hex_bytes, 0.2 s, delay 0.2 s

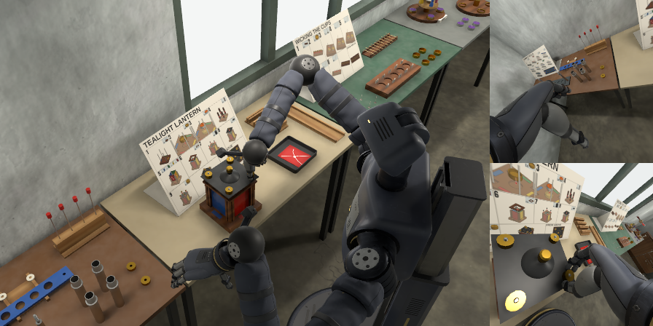R 17 1098 1072, 0 100 0, 5 0 100, 23, tips 14 25 125, 23 63 125, 6 65 125, -10 42 56, -22 42 51. L -95 939 570, 0 100 0, 97 0 -26, 96, tips 15 12 123, 21 -106 124, 4 -106 125, -13 -107 122, -28 -104 102. Base. Camera 1287, 0 70 71, 100 0 0

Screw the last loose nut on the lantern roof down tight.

7FE80180080F81426BB5D8108178028008108008008008008067F882C7FB7F3827800800800800800800000800800800800800800800800800800800800800800800800800800
